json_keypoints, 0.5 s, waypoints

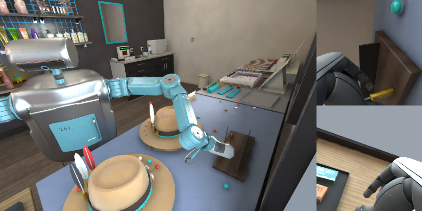R 581 -454 1052, -4 34 -94, 99 10 0, 9, tips 16 30 124, 16 64 125, 7 44 74. L 571 567 856, -42 64 -64, -83 -56 0, 13, tips 15 -27 124, 16 -67 126, 6 -43 74. Base. Camera 880 127 1320, -82 38 -44, 44 90 -6
{"right": {"points": [585.8, -494.9, 1164.3, 567.1, -455.2, 1051.8, 595.6, -452.3, 1051.7], "thumb": [15.5, 29.9, 124.0], "index": [15.6, 63.7, 125.3], "middle": [6.5, 43.5, 74.3]}, "left": {"points": [622.2, 490.2, 932.4, 557.5, 557.8, 855.4, 584.9, 576.1, 855.6], "thumb": [15.1, -27.2, 124.0], "index": [15.7, -67.0, 125.8], "middle": [6.3, -43.2, 74.3]}, "base": [0.0, 0.0, 0.000]}

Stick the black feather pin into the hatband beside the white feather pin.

{"right": {"points": [586.2, -495.2, 1164.2, 567.4, -455.9, 1051.4, 596.5, -452.9, 1051.4], "thumb": [15.3, 30.4, 124.0], "index": [15.5, 63.5, 125.3], "middle": [6.5, 43.6, 74.5]}, "left": {"points": [622.9, 491.3, 933.2, 562.5, 560.8, 855.5, 580.3, 573.0, 855.5], "thumb": [15.2, -34.7, 124.8], "index": [15.7, -56.9, 125.9], "middle": [6.3, -43.3, 74.5]}, "base": [-0.2, 0.3, 0.000]}
